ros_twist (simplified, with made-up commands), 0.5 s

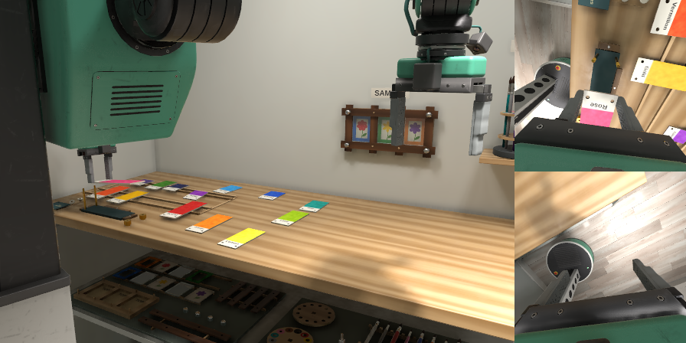R 362 -449 321, 0 0 -100, 0 -100 0, 110. L 250 565 112, -4 -12 -99, 95 29 -8, 57. Base. Camera -257 -757 424, 64 73 -22, 75 -66 -1

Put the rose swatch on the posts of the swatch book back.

right_twist: {linear: {x: 0.000, y: 0.001, z: 0.000}, angular: {x: 0.00, y: 0.00, z: 0.00}}
right_gripper: {position: 0.110}
left_twist: {linear: {x: -0.030, y: 0.076, z: -0.024}, angular: {x: -0.02, y: -0.01, z: 0.03}}
left_gripper: {position: 0.048}
cmd_vel: {linear: {x: 0.000, y: 0.000}, angular: {z: 0.000}}
